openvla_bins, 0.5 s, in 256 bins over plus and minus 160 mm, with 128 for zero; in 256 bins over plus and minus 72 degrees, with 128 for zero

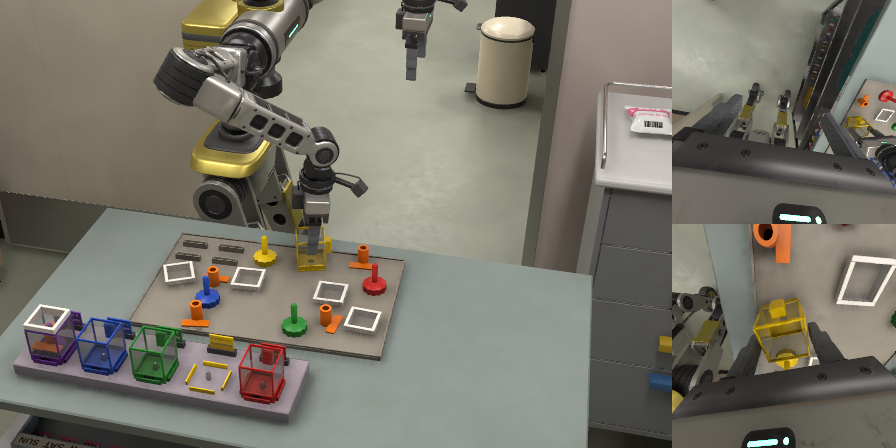R -50 28 1847, -10 83 55, 9 56 -82, 65. L 171 -343 1972, 0 83 56, -24 54 -80, 110. Base. Camera 1123, 0 -83 -56

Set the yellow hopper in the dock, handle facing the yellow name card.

128 118 120 128 127 128 123 128 128 128 128 128 128 255 128 128 128
